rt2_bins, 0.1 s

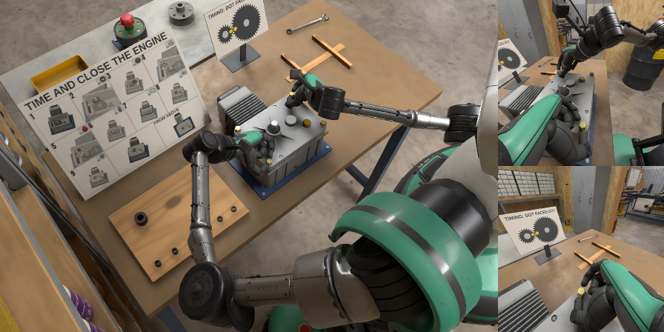R 520 -95 1003, 50 27 -82, 48 -88 0, 11, tips 18 29 107, 18 66 108, 7 44 74, -10 40 66, -21 39 59. L 393 89 1002, -51 -27 -82, -47 88 0, 11, tips 18 -29 106, 17 -66 108, 7 -43 74, -10 -40 67, -21 -39 61. Base. Camera 5 471 1926, 39 -32 -87, -63 -78 0

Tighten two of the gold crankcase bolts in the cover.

0 128 128 128 128 128 155 226 128 128 128 128 128 128 128 128 128 128 128 128 128 128 128 128 128 128 128 128 155 227 128 128 128 128 128 128 128 128 128 128 128 128 128 128 128 128 128 128
